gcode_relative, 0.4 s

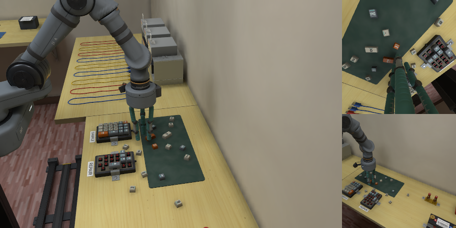R 533 39 41, -1 -1 -100, -12 -99 1, 31. Base. Camera 486 -831 687, 14 83 -54, 98 -17 -1

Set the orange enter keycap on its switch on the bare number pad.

G91 G1 X16.6 Y19.6 Z-6.3 A0.3 B-0.1 C3.6 S31.0
